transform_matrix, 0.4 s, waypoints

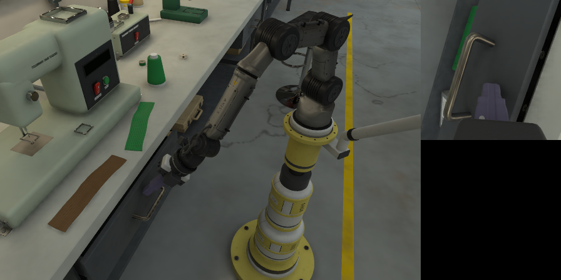R 561 1 99, 59 -31 -75, 66 -35 66, 0. Camera 658 571 771, -34 -67 -65, -90 43 2
matrix: 0.466 0.662 0.587 0.561 0.885 -0.349 -0.309 0.001 0.000 0.664 -0.748 0.099; gripper: 0.000

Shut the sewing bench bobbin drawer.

matrix: 0.467 0.659 0.589 0.579 0.884 -0.347 -0.313 -0.017 -0.002 0.667 -0.745 0.100
